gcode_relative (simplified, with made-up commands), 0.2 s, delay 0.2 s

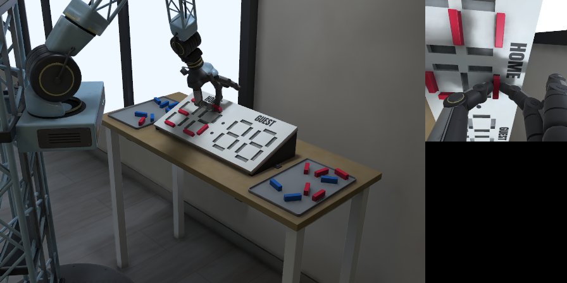R 557 398 119, 38 17 -91, 73 55 40, 10, tips 0 -18 176, 30 112 168, 0 16 178, -30 111 167. Base. Camera 331 -1405 822, 11 90 -43, 99 -12 1

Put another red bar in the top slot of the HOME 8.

G91 G1 X0.7 Y0.5 Z-1.4 A1.2 B0.9 C0.8 S0.0
